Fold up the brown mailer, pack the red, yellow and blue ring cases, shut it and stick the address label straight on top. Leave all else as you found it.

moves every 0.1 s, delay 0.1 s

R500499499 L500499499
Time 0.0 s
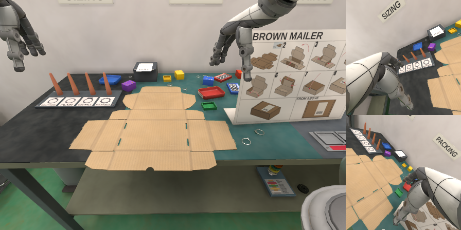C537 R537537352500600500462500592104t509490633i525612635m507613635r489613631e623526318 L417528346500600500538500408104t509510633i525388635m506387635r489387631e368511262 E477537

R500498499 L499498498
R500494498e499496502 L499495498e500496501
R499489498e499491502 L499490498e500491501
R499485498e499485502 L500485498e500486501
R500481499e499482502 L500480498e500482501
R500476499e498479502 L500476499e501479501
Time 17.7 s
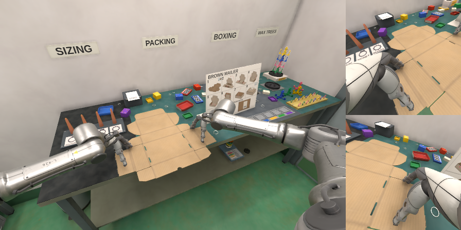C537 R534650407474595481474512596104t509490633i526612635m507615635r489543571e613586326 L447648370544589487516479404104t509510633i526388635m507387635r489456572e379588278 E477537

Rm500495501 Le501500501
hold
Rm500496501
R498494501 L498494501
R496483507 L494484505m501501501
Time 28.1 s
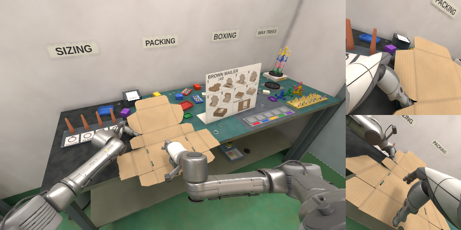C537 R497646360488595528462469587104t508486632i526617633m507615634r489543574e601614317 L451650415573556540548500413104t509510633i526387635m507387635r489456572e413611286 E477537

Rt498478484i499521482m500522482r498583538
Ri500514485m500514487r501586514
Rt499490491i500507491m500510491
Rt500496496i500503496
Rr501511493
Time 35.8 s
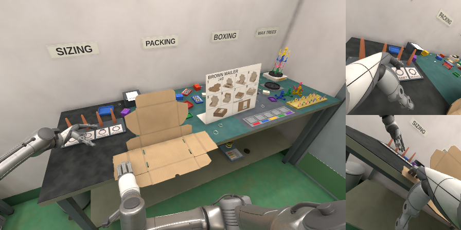C537 R449667340485592537466460585104t506461615i526642612m507642612r488643609e552641303 L399641394578557526532500405104t509510633i526388635m507387635r489456572e375592271 E477537

hold
Rm502493505
hold
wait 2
Rm502493504 L502500500
hold
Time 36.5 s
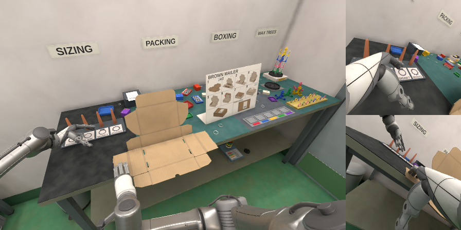C537 R447667339485592537466461586104t506461615i525642611m507643612r488643609e550641303 L397641394578557526532500405104t509510633i526388635m507387635r489456572e375592271 E477537

Ri501498502 L501499500
hold
hold
R501489500
R503475502m501493504 L499499498
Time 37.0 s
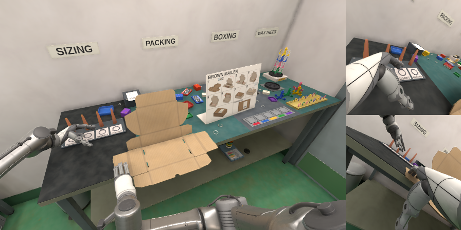C537 R447667339485592536466461586104t506461615i525642612m507643612r488643609e550641303 L397641394578557526532500405104t509510633i526388635m507387635r489456572e375592271 E477537

R512467513496500498500i500500501m500496502e504491517 L491496493498501502500
R524466524495500497500i499501499m498504497e513487523 L482493487497502504500
R531467532494501497500i499502499m498506497e518485524 L476491484497503505500
R533467534494502498500m499506497e519484524 L475492483497503506500
R534469535494502498500i500501499e520482523 L475492482497503506500
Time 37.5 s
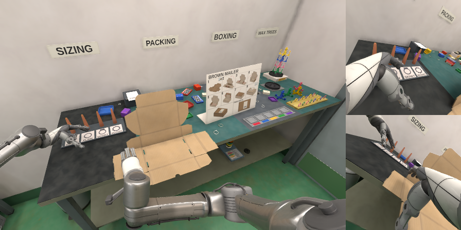C537 R457651349489595529465469589104t506461615i525642612m507641613r488643609e555636310 L389639389576562522529498404104t509510633i526388635m507387635r489456572e372589269 E477537

R536472533494502497500m500501499e522482521 L478493481496503505500
R543482528495502497500e531485513 L487493478496504505500
R550493523497502498500e541489505 L498495475495504505500
R554498520497502499500e547490499 L504495473495504505500
R555499520497502499500e547487497 L505496473495504504500
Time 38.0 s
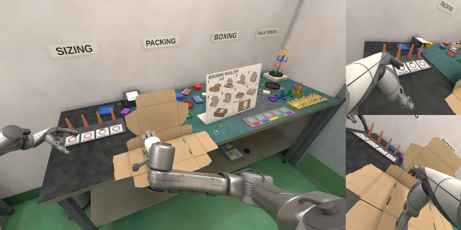C537 R478642364493598520467479592104t506461615i525643612m507643612r488643609e571629318 L382637378570570512524493403104t509510633i526388635m507387635r489456572e364583261 E477537

R554499520497503499500e546485496 L505496473495504504500
R554500520497503499500 L504497473495504504500
R553500520497502499500 L504497474495504504500
R554499520497502498500 L504496474495504505500e491486488
R554499520497502498500 L504496473495504505500e491484489
